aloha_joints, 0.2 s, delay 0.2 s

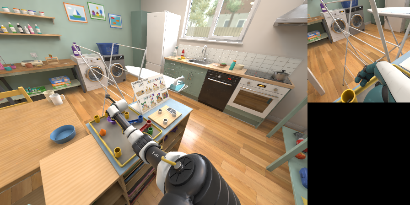R joints 43 23 63 10 -49 68, 704 -457 888, 60 34 -72, 49 -87 0, 47, tips 15 16 124, 23 78 125, 6 78 125, -10 40 66, -22 39 60. Torso joints 301. Base. Head -57 31. Camera 75 -80 1419, 42 -72 -56, -84 -54 6
[0.750, 0.399, 1.093, 0.174, -0.855, 1.181, 0.49, 0.015, 0.016, 0.124, 0.023, 0.078, 0.125, 0.006, 0.078, 0.125, -0.010, 0.040, 0.066, -0.022, 0.039, 0.060, 0.301, 0.000, 0.000, 0.000, -1.001, 0.549]

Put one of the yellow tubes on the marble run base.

[0.819, 0.337, 0.874, 0.114, -0.699, 1.171, 0.50, 0.015, 0.015, 0.124, 0.023, 0.078, 0.125, 0.006, 0.078, 0.125, -0.010, 0.040, 0.067, -0.021, 0.039, 0.060, 0.301, 0.000, 0.000, 0.000, -1.000, 0.549]
